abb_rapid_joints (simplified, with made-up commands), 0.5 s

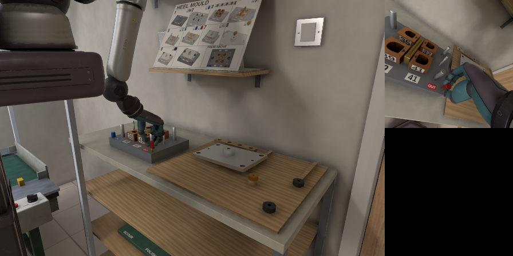R joints -29 69 10 125 32 -56 1, 368 186 78, 4 2 -100, 100 2 4, 8, tips 15 34 124, 24 56 124, 6 58 125, -10 43 56, -22 41 51. Torso joints 874. Base. Camera -9 -557 380, 58 76 -29, 80 -60 -1
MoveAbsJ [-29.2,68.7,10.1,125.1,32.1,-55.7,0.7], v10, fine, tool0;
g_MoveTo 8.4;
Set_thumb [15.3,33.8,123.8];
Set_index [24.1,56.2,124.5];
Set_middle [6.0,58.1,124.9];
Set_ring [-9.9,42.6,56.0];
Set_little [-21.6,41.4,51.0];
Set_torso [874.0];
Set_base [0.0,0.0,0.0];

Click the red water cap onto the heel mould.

MoveAbsJ [-29.3,69.2,10.1,124.8,31.9,-55.8,0.8], v10, fine, tool0;
g_MoveTo 0.0;
Set_thumb [15.5,49.6,118.6];
Set_index [22.4,49.1,121.9];
Set_middle [5.6,49.1,121.0];
Set_ring [-10.0,42.9,55.8];
Set_little [-21.2,41.4,51.0];
Set_base [-0.1,-0.2,0.0];
